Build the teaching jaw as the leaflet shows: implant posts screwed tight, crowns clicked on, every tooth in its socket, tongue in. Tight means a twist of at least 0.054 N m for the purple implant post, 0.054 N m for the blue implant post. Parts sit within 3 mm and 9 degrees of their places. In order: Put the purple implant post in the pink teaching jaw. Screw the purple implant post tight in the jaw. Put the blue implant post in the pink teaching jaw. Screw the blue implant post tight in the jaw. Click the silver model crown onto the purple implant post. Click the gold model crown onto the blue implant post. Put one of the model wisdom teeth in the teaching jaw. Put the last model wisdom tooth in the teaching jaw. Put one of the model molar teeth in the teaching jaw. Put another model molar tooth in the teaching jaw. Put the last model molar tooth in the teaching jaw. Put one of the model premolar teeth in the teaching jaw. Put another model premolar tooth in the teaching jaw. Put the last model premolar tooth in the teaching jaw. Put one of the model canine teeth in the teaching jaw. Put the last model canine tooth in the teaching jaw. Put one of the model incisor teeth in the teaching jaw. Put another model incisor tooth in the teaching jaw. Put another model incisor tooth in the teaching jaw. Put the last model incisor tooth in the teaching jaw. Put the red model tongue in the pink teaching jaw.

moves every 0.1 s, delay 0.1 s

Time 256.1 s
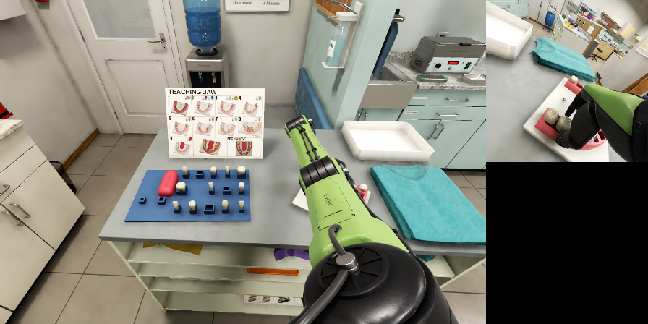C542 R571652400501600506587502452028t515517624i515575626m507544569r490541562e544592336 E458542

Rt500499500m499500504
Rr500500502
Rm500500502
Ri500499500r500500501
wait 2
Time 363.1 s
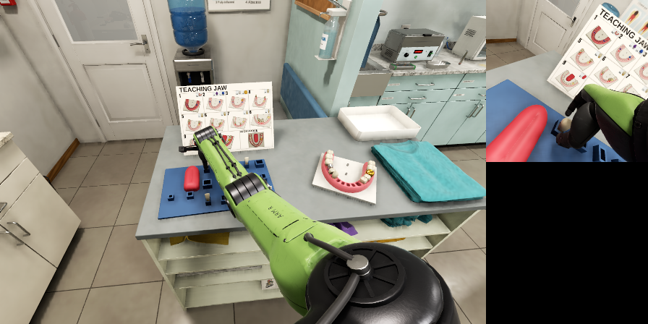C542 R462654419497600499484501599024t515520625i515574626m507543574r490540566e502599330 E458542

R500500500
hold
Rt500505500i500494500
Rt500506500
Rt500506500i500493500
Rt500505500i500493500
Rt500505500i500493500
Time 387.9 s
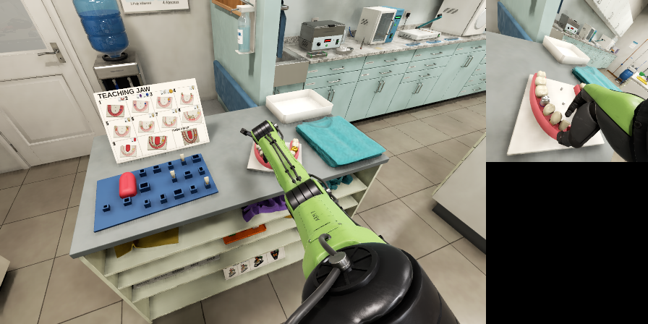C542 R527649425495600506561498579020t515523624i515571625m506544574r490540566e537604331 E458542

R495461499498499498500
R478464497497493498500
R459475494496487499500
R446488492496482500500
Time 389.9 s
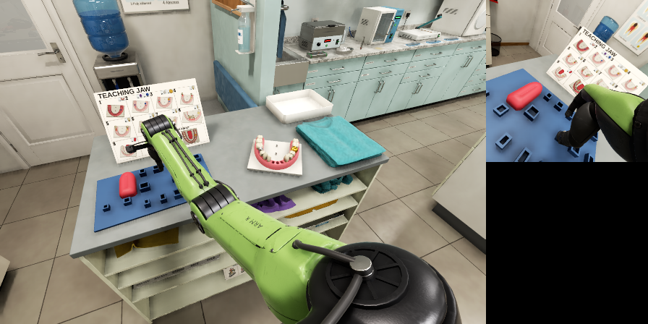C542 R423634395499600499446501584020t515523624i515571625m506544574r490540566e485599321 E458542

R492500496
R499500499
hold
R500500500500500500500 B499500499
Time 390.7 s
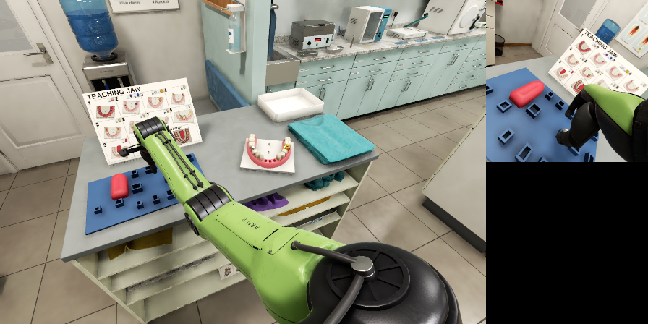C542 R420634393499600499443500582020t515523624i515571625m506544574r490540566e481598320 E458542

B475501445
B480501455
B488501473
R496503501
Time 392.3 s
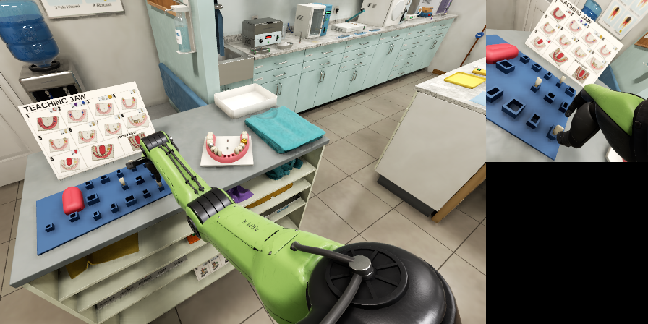C542 R420649394500600499442500581020t515523624i515571625m506544574r490540566e483600319 E458542

R500519499
R500508500
R500503500
hold
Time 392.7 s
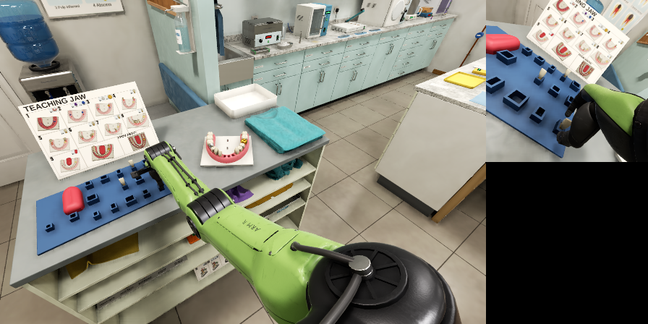C542 R420654394500600500442500581020t515523624i515571625m506544574r490540566e483600319 E458542

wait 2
Rt500505500i500495500
hold
Rt500505500i500495500
Rt500504500i500495500
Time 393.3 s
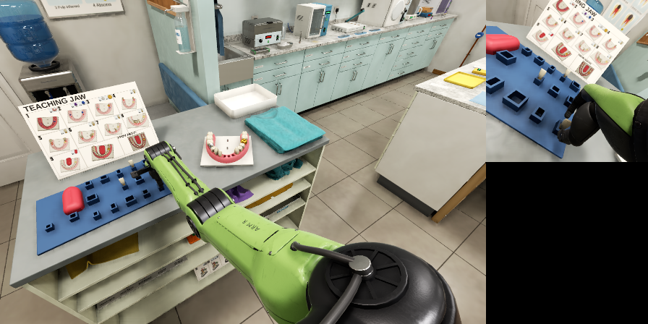C542 R420654394499600500442500581013t515528624i515567625m506544574r490540566e483600319 E458542

Rt500504500i500495500
Rt500504500i500495500
Rt499504500i500494500
Rt499504500i500494500
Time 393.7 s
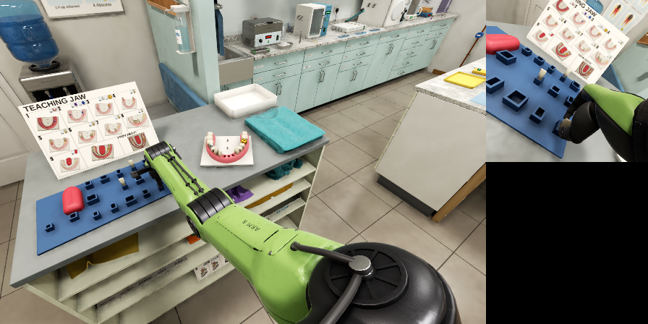C542 R420654394499600500442500581006t515532624i515561626m506544574r490540566e483600319 E458542

Rt500501500i500498500
Rt501504498i501496498m500500498r500500499
R500498499t501505498m500500497r500500497
R500494499t501507498i501494498
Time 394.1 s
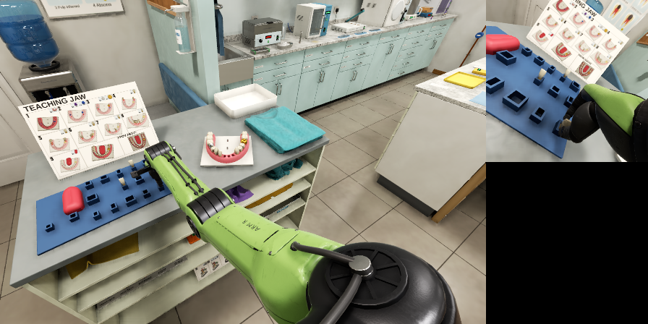C542 R420654394499600500442500581005t515532624i516560626m506544573r490541565e483600319 E458542

R500491500m500500497r500500497
R500490500m500500497r500501498
R500490500r500501498
R500491500
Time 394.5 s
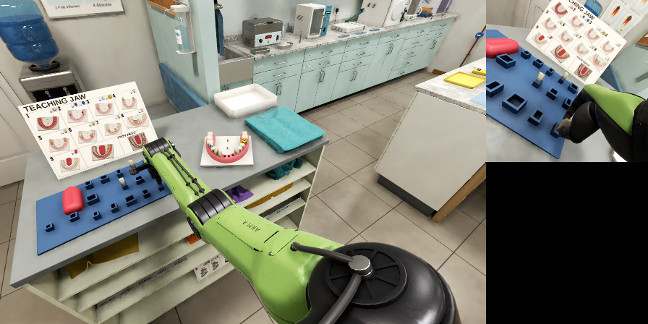C542 R420650394499600500442500581004t515533624i516560626m506544569r490541561e483600319 E458542

R500486500
R500478500
R499471500
R499466500
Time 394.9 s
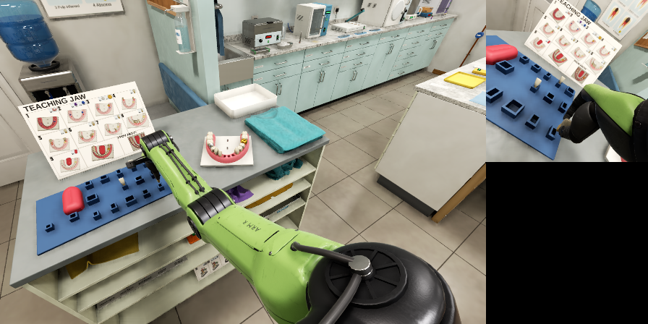C542 R420641394499600500442500582004t515533624i516560626m506544569r490542561e483600319 E458542

R500471499
R500486499
hold
hold
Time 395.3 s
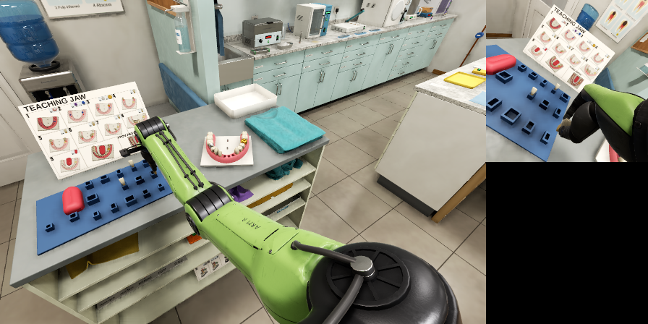C542 R420634394500600500442500582004t515533624i516560626m506544569r490542561e483598320 E458542

R500500500
R499500488500498499500
R498500467500493498500
R498501449500489498500
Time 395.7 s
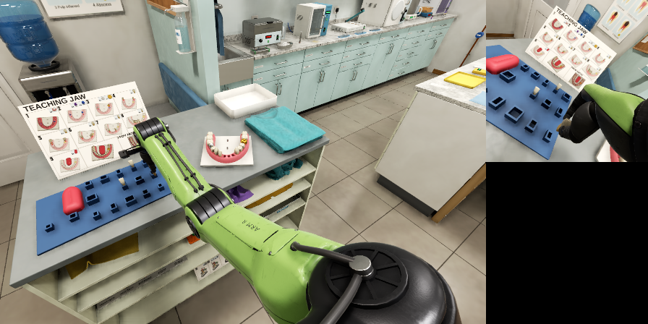C542 R420634387501600500438501579004t515533624i516560626m506544569r490542561e483603316 E458542

R500500439500487498500
R502500434499486499500
R504500433499486500500
R505500439499488501500
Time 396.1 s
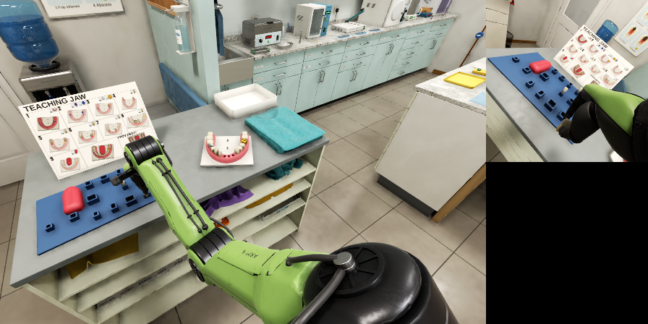C542 R421634364502600500426501567004t515533624i516560626m506544569r490542561e484615305 E458542

R505501448499490502500
R503501464499493501500
R501500483499496500500
hold
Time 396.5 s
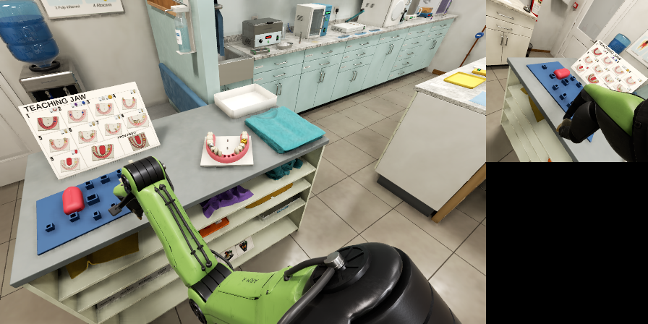C542 R423634345499600500417499556004t515533624i516560626m506544569r490542561e486624290 E458542

hold
hold
hold
R500500499 B500500498
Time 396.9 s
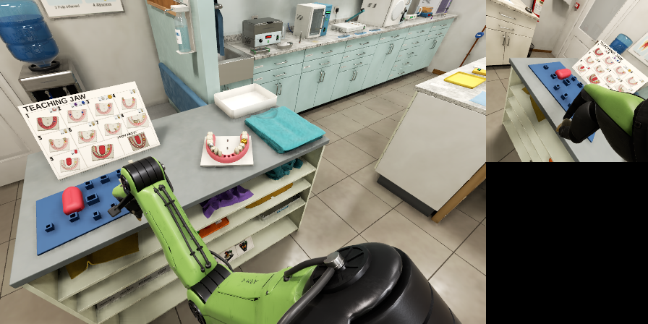C542 R422634345500600499417500556004t515533624i516560626m506544569r490542561e485624289 E458542

B500500493
B501500485
B501500477
B501500468
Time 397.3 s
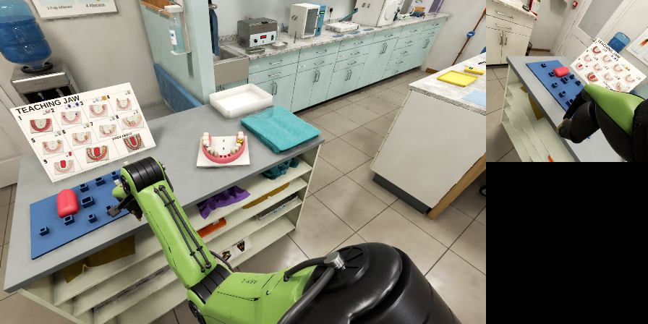C542 R423634345500600499417500556004t515533624i516560626m506544569r490542561e486624289 E458542

B501500462
R501499500 B502500455
B502500448
R501500501 B503500442
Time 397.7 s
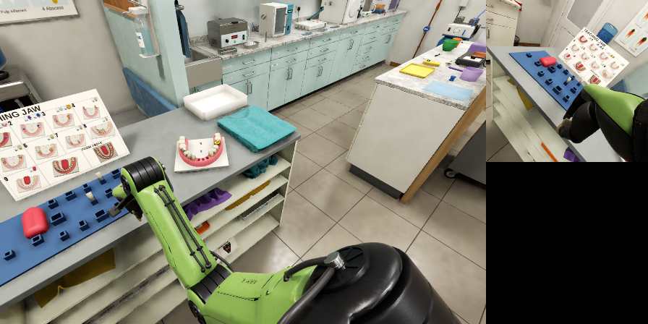C542 R423634345500600499417500556004t515533624i516560626m506544569r490542561e486624289 E458542

B503500437
B503500432
B503500427
R500500500500501500500 B503500423
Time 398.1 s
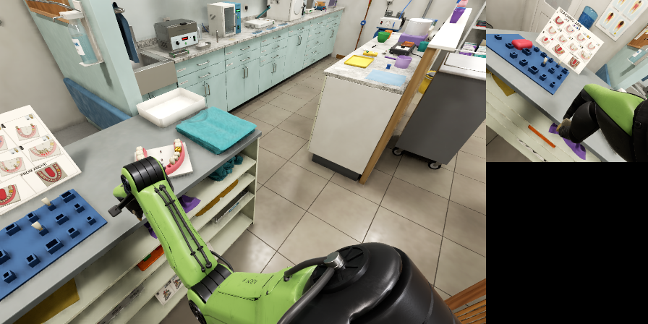C542 R423634345500600500417500556004t515533624i516560626m506544569r490542561e486624289 E458542

R500500500 B503500421
B504500418
R501499500500500500500t502506499m500500499 B504500416
R500500500 B504500415
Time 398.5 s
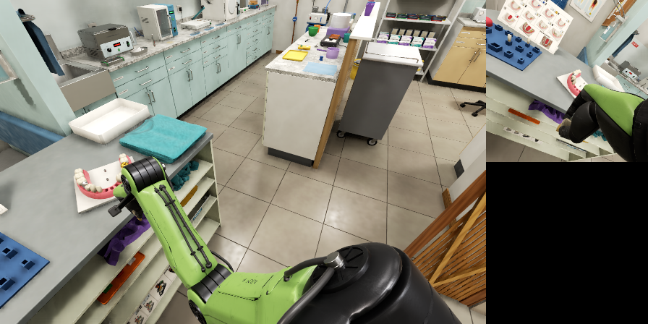C542 R423634345500600499418500557004t516533624i516560626m506544569r490542561e486624289 E458542

B504500416
B504500416
B504500417
B504500420
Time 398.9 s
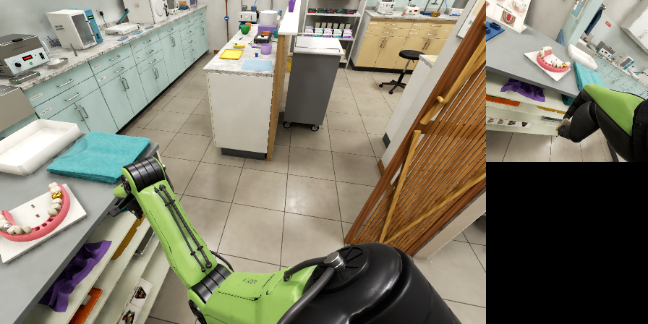C542 R423634345500600499418500557004t517533625i516560626m506544569r490542561e486624289 E458542

B503500423
B503500426
Rt499506499 B503500431
B503501436
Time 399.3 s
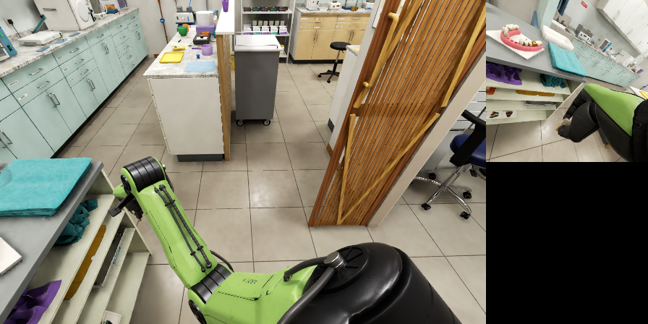C542 R423634345499600499418500557004t517533625i516560626m506544569r490542561e485624289 E458542

B503501442
B503501449
B503501455
B502501462
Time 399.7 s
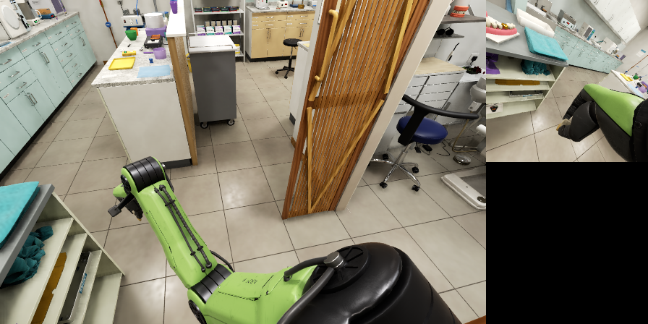C542 R423634345499600499418500557004t516533625i516560626m506544569r490542561e486624289 E458542

R499500499 B501501469
B501501477
B501501486
R499500500 B501501493
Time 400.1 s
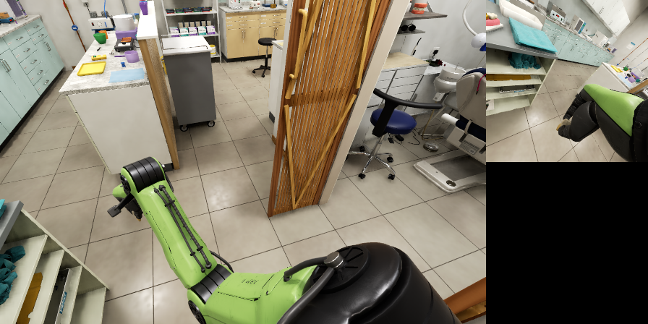C542 R422634345499600499417500556004t516533625i516560626m506544569r490542561e485624289 E458542

B502501502
B506501512
B511501522
B516501529
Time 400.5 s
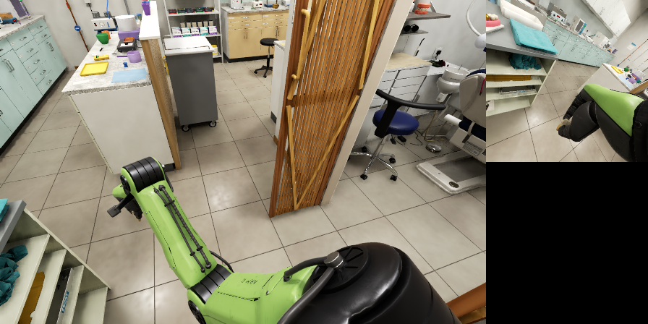C542 R422633345499600499417500556004t516533625i516560626m506544569r490542561e485624289 E458542

R497501501 B520501536
R498501500500499500500 B524502544
R499500499 B528502552
B531502556
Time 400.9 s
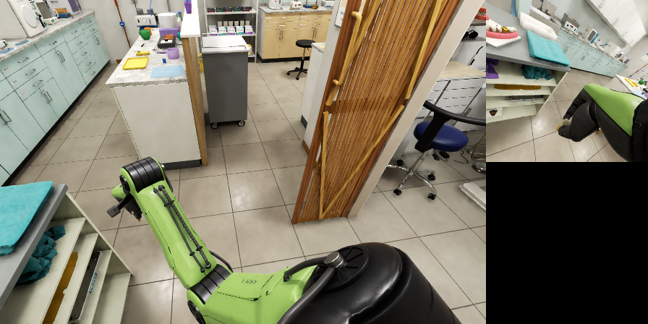C542 R422634345499600499417500556004t516533625i516560626m506544569r490542561e485624289 E458542

B533502561
B535502566
B537502570
R499500499 B538502573
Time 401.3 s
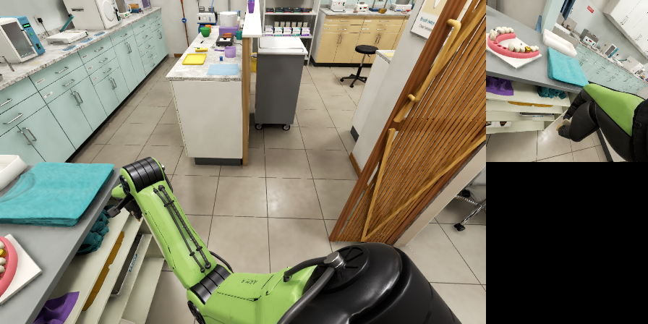C542 R422634345499600499417500556004t516533625i516560626m506544569r490542561e485624289 E458542

B537502574
B537502574
B536502572
B534502569
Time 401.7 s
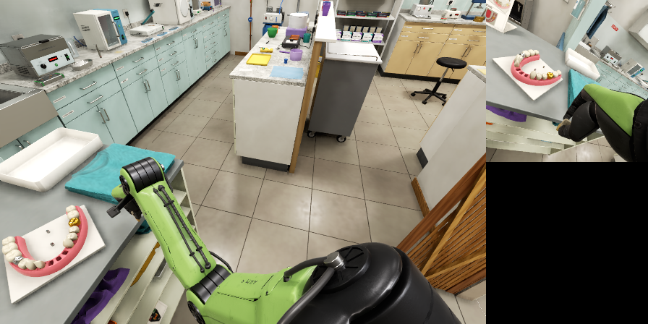C542 R422634344499600499417500556004t516533625i516560626m506544569r490542561e485624288 E458542

B531502563
B528501557
B524501549
B520501542
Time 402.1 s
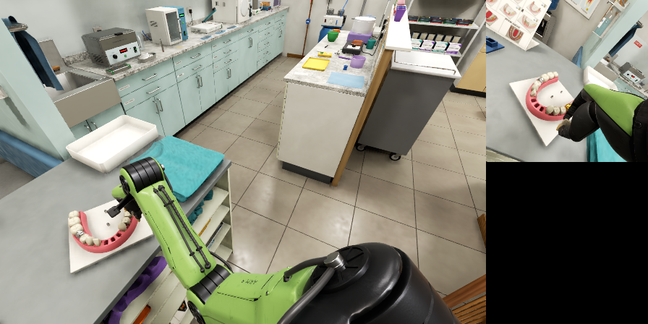C542 R422634344500600499417500556004t516533625i516560626m506544569r490542561e486624288 E458542

R501499499 B516500534
R501499500 B512500524
B507500515
R502499500
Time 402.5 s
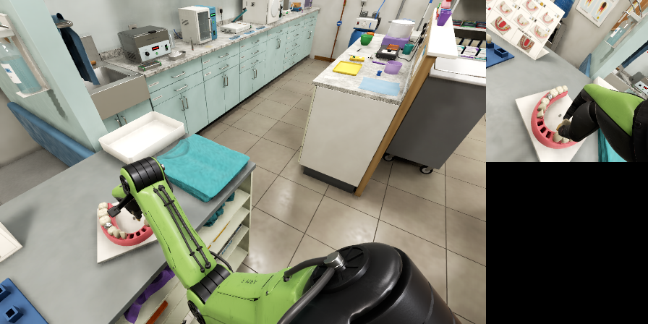C542 R422634345500600499417500556004t516533625i516560626m506544569r490542561e486624289 E458542

hold
hold
hold
hold
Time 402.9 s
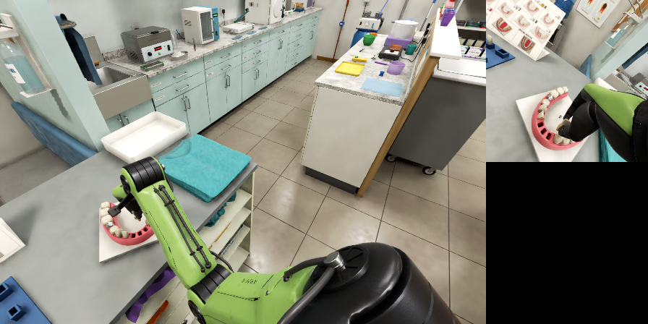C542 R422634345499600499417500556004t516533625i516560626m506544569r490542561e485624289 E458542

R499500500500500500500
hold
hold
hold
